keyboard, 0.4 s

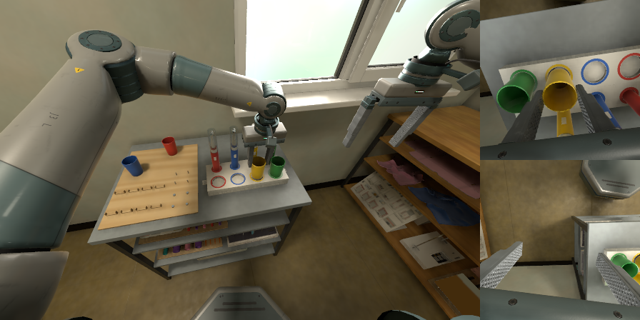R 379 286 366, 0 100 0, -100 0 -1, 128. L 69 432 429, -3 99 14, -98 0 -19, 55. Base. Camera 1325, 0 70 71, 100 0 0

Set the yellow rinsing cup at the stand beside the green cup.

L> f10 x4
